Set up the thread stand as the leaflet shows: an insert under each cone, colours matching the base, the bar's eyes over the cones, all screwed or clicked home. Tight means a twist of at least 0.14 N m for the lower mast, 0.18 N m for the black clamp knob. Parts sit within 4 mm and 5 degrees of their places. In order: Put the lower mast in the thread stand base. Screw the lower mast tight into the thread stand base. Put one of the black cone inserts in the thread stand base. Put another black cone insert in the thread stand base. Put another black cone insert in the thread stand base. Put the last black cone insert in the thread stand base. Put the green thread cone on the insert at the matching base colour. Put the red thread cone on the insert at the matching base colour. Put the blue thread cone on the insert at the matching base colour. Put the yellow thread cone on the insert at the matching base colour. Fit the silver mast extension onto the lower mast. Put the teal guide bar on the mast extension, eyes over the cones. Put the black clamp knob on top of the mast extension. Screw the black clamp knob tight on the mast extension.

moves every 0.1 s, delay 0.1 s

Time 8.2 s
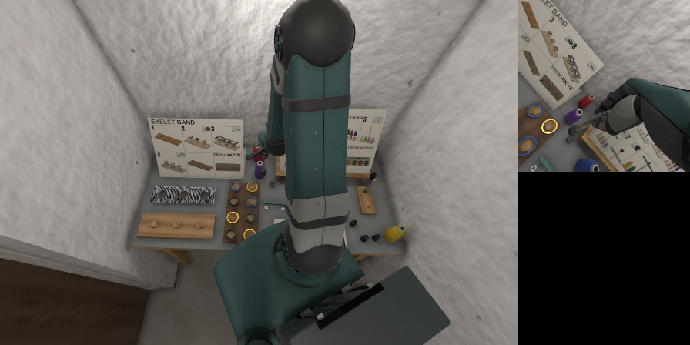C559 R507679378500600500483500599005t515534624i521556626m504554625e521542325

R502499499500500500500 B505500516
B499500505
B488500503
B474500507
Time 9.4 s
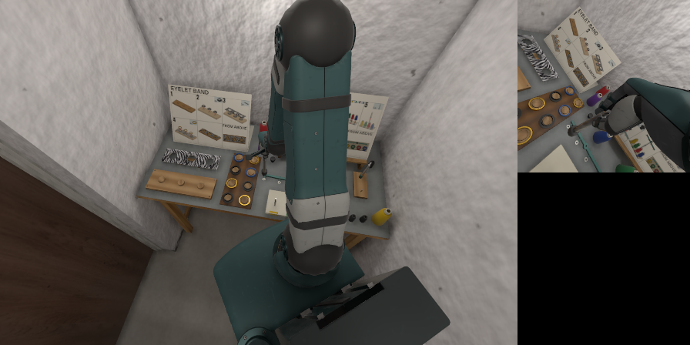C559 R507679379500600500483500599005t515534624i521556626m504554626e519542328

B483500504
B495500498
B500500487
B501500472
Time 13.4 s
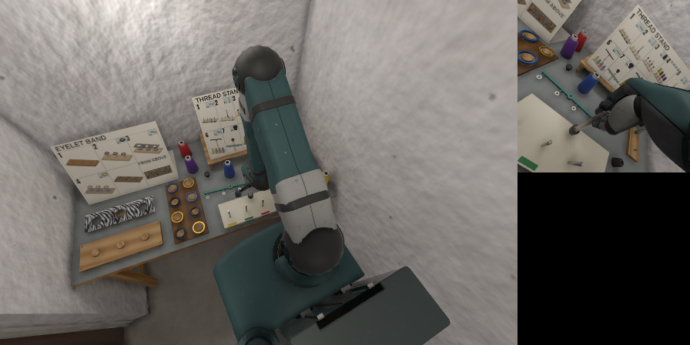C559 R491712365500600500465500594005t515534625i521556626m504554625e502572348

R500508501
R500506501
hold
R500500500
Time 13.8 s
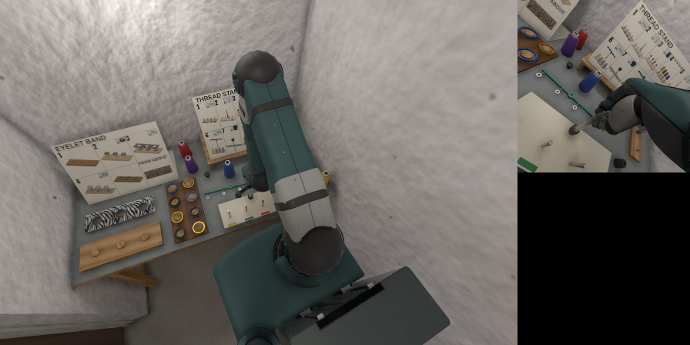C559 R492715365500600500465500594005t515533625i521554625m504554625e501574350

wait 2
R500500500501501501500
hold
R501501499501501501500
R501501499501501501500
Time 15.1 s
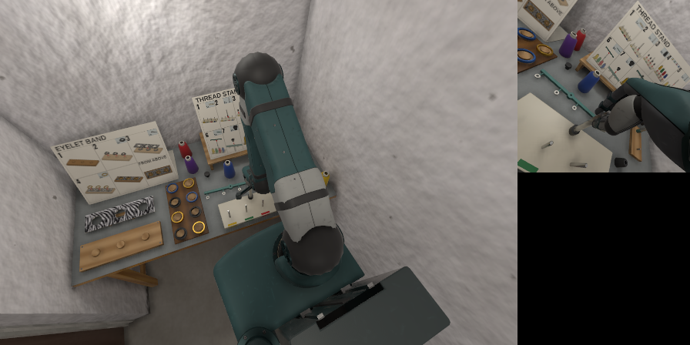C559 R492715365498600502467498594008t515533625i521556626m504555625e502576350

Rt500488500i500514499m500515500
Rt500493500i500514499m500512500
Rt500497500i500508500
hold
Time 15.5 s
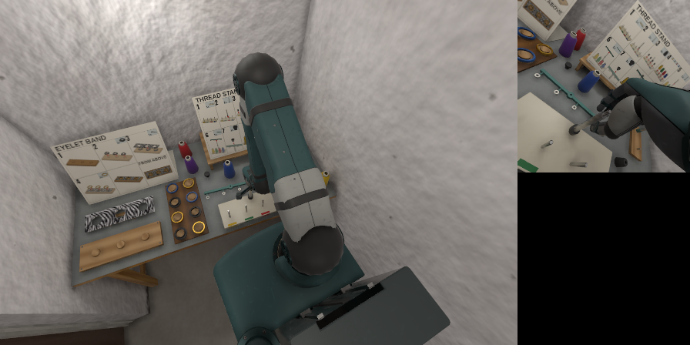C559 R492715365498600502467498594030t515524625i521569625m504568625e502576350

Ri500498501
Ri500498500
hold
hold
R497500500500484489500
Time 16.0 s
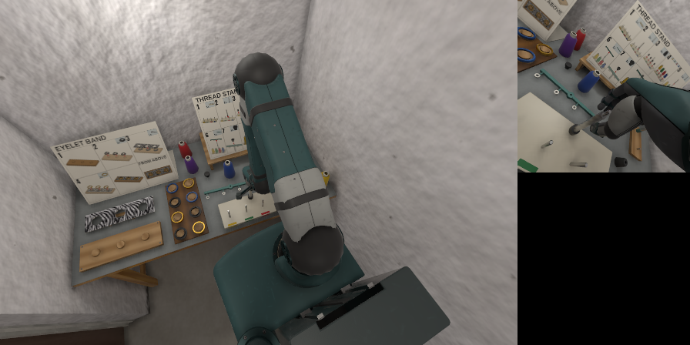C559 R492715365498600502467498594028t515525625i521568625m504569625e502576350

R496501499500467477500
R496501498499459473500
R496500498499456473500
R496500498499454474500
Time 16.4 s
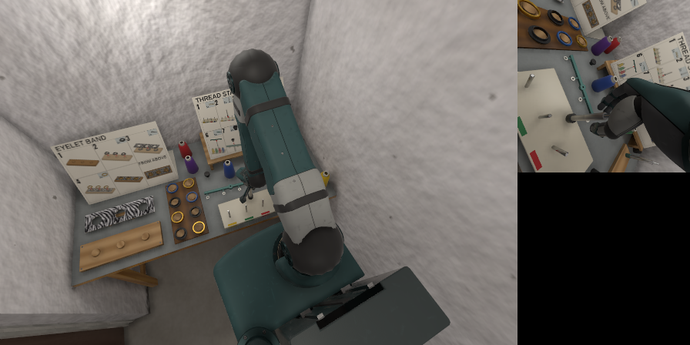C559 R492716365532594511424519562028t515525625i521568625m504569625e498571347

R497501497499453476500
R498502495499453477500
R499502496498452479500
R500501496497451480500
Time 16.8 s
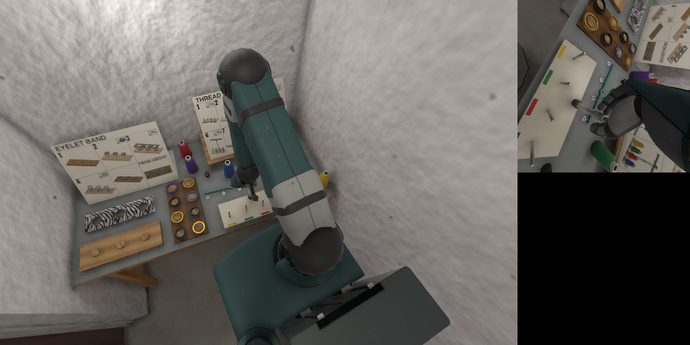C559 R492716364545580539413549500028t515525625i521568625m504569625e494570344

R501501497497451481500
R502501497496451483500
R504500498495451485500t500501500m500499500
R505499499494450486500
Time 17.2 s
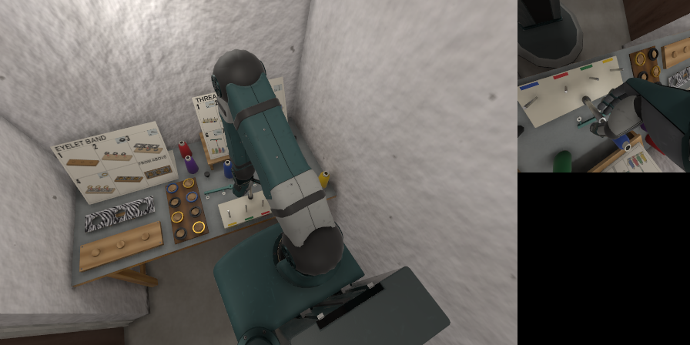C559 R492716364526573563451566444028t515525625i521568625m504569625e493570343

R505499500493451488500t500502500
R504500501492454491500t500502499
R504500502492460493500
R503500501495476496500t499503499
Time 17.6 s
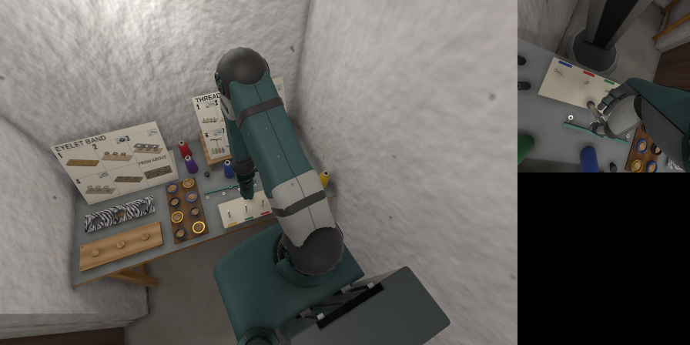C559 R492716364493579561509562422027t516525624i521568625m504568625e495569344

R501500501498492499500
hold
R500500500500500500500
hold
Rt500499500i500495500m500495500
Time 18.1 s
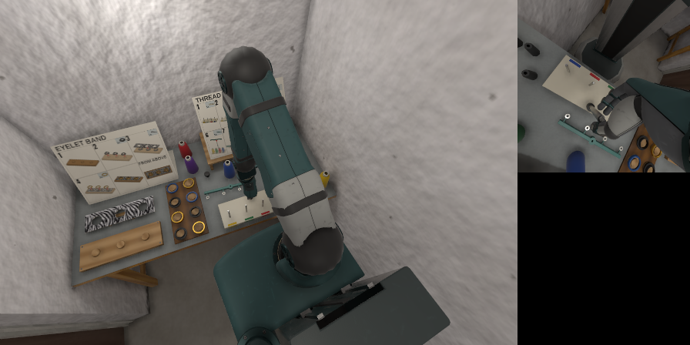C559 R492716364489580559515560421026t515527624i521568625m504568625e496569344

hold
Ri500494500m500495500
Rt500499500i500494500m500495500
Ri500494500m500495500
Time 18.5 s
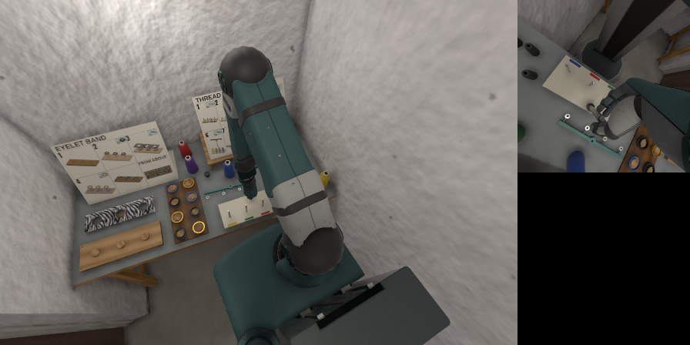C559 R492716364489580559515560421022t515526624i521563626m504563625e496569344

Ri500499500m500495500
Rm500495500
Rm500495500
Rm500494499
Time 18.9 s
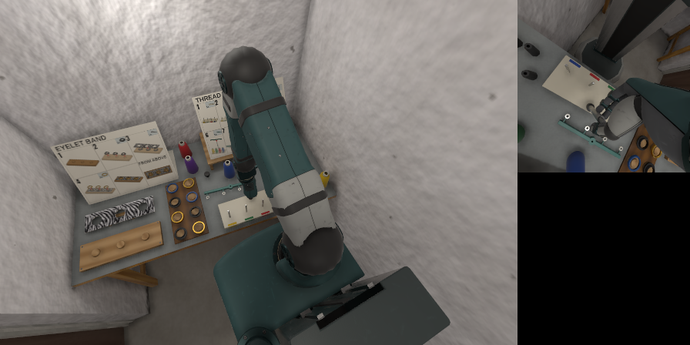C559 R492716364489580559515560421019t515525624i521562626m504556626e496569344

Rt500501500i500498499m500496499
Rt501507499i500494498m501498499
Rt501513497i499490497m501498498
R500500500500504500500t501516496i499489496m501496497
R498500500500525500500t501511497i499491497
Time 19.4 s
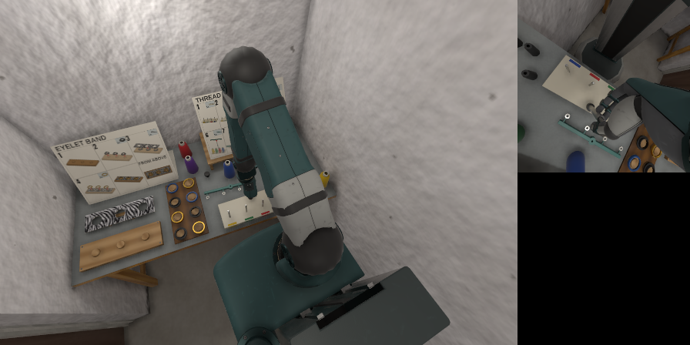C559 R492716364489580559514560421014t515528624i521560625m504554625e496569344

R495500501500547500500t501511497i499489496
R494500502501558500500t501512497m500494497
R495500503501560500500
R496500504501560500500
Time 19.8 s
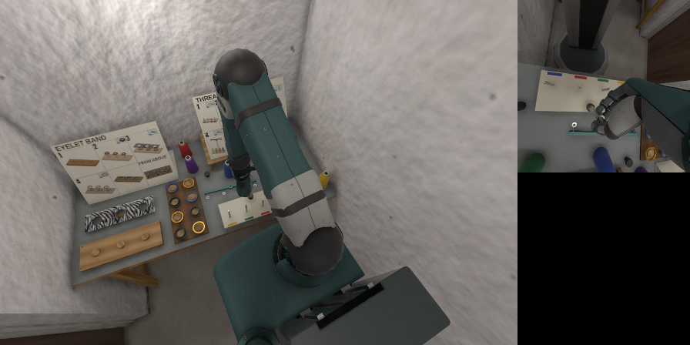C559 R492716364530580552461560430013t515529623i522560625m504554625e493570343

R497500505501559500500
R498500506501560500500
R499500507501560500500
R500500507501560500500
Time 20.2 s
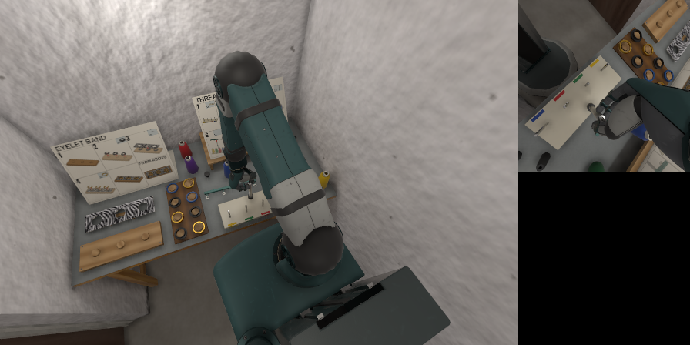C559 R491716365560580510422560486013t514529623i522561625m504554624e494572345

R502500506501560500500
R504500506501559500500
R505500505500559500500t503511497m501496498
R506500504500560500500
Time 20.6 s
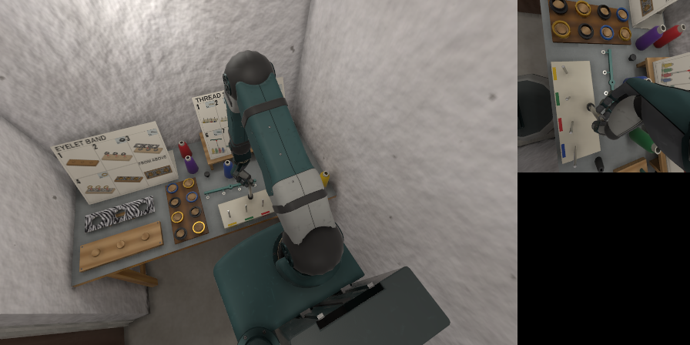C559 R492716366545580460440560553012t514529623i522561625m504553624e500573348

R507500502500560500500
R507500501500559500500
R507500500499559500500
R507500498499559500500
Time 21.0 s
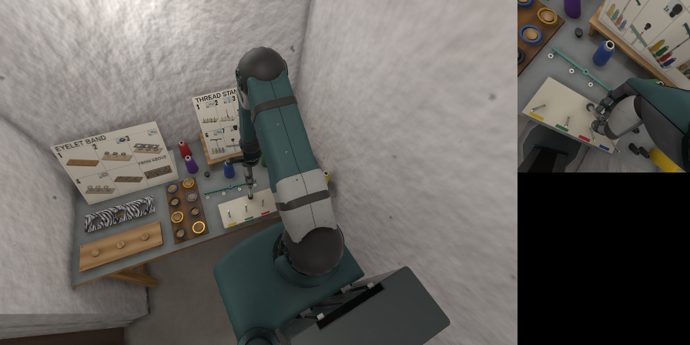C559 R492716366497580441503559580012t515530623i522560625m504553624e505572349

R506500497499559500500
R505500496499559500500
R504500495499560500500
R503500494498560500500
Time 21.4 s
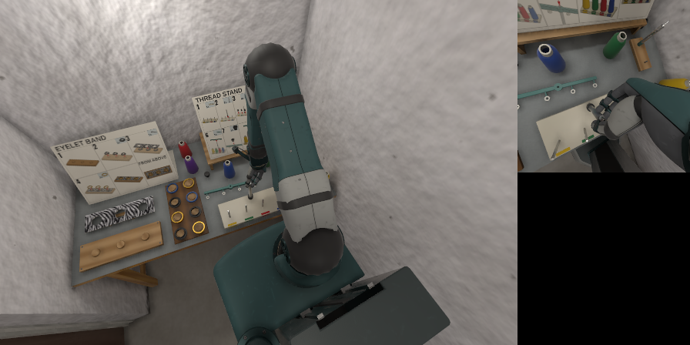C559 R493716366451580465564560548012t516529623i522560625m504553624e507570349

R501500494498559500500
R500500493499559500500
R499500494499559500500
R497500494499559500500
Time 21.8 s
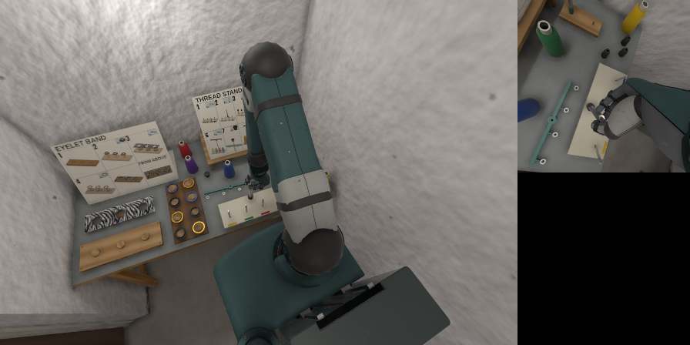C559 R493716365442580516577560480012t515529623i522561625m504553624e503569347

R496500495500555500500t501509498i499491497m500498499
R498500497500535500500t500503499i500497499m500499499
Rt500499500i500501500m500501500
Rt500497500i500504500m500503500
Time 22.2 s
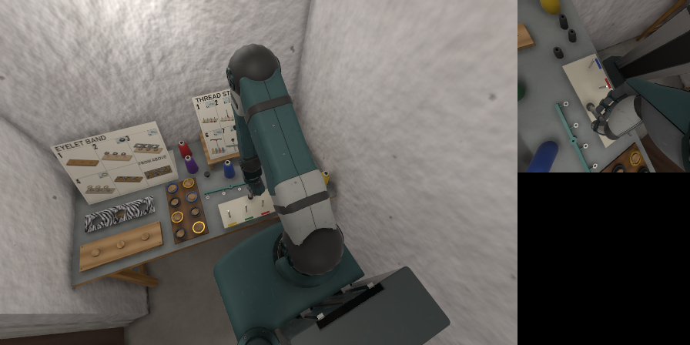C559 R493716364463580547550560437013t515528623i522560625m504554624e499569346

Rt501496500i500505500m500504500
hold
Ri500502500m500503500
Rt500501500m500501500
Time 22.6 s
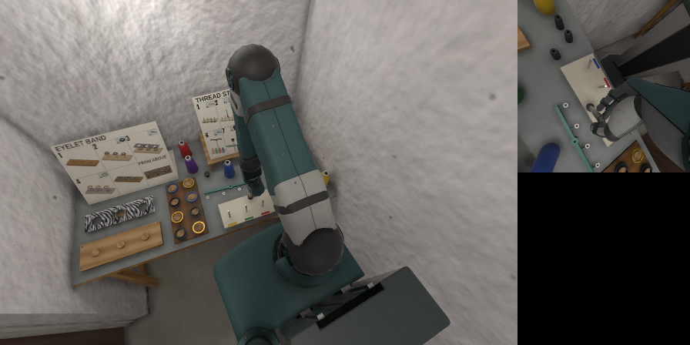C559 R493716364463580547550560437022t516524623i522565625m504558624e499569346

R500500500500496500500t500503501i500502500m500508501
R502500502500476500500i499502500m500508501
R503500505500453500500t500501501m500508501
R503500506500443500500
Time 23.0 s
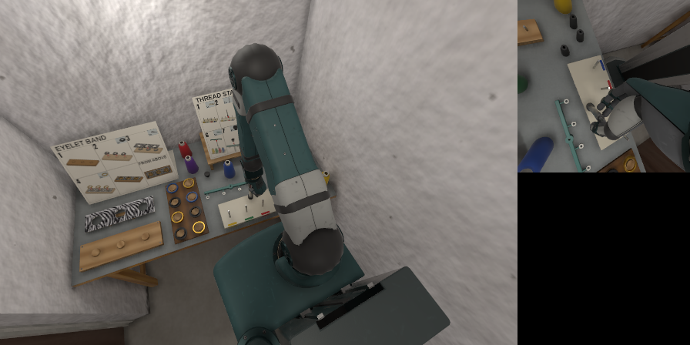C559 R493716365448580531569560459025t516526624i521567625m504566625e502569347

R502500506500441500500t499500500
R501500506500440500500
R499500506500440500500
R497500506500441500500t500501500
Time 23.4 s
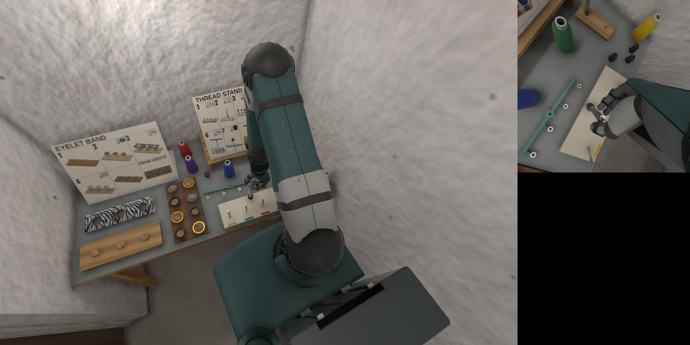C559 R493716365444580479575560527026t515526624i521567625m504567625e507570349

R496500505501441500500
R496500504501441500500
R495500503500441500500
R494500502500441500500
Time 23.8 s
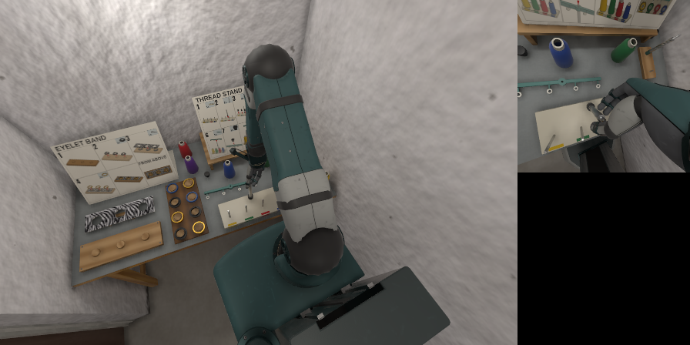C559 R492716366474580446534560572025t515527624i521567625m504567625e507571350

R493500501500440500500
R494499499500440500500
R494499498500441500500
R495500496500441500500
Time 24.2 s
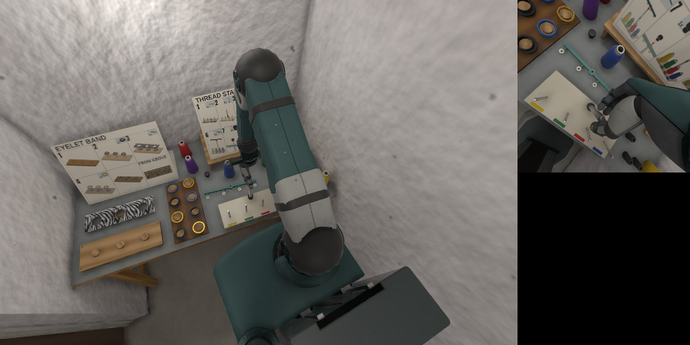C559 R492716366532580449457560567025t515527624i521567625m504567625e501573348

R496500495500441500500
R497500494500441500500
R498500494500441500500
R500500494500441500500
